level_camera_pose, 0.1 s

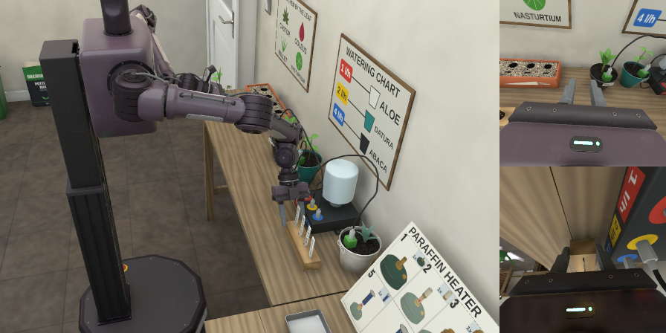R 169 967 1059, 13 85 -52, 97 1 25, 50. L -18 793 1538, 91 39 17, 18 0 -98, 27. Base. Camera 1000, 2 58 81, 100 -3 0
R542742515513585448597501525050 L496698635591539517518500402027 B500500500

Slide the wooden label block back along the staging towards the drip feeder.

R539742525513585449597501525040 L495698635591539517518500402027
